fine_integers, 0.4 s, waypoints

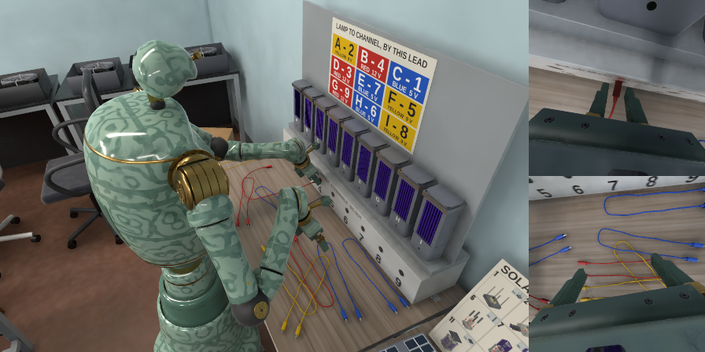R 360 -273 152, 37 1 -93, 0 -100 -1, 110. L 596 4 84, 48 -9 -87, -17 -98 0, 28. Base. Camera -108 -829 981, 38 68 -63, 85 -53 -6
35971,-27306,15209,-30759,-52,-5967,11000,59604,372,8396,29830,-2601,7848,2781,0,0,0

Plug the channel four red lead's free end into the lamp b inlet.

35966,-27288,15211,-30762,-53,-5971,11000,58888,505,8741,29824,-2576,7881,2784,25,-8,-2
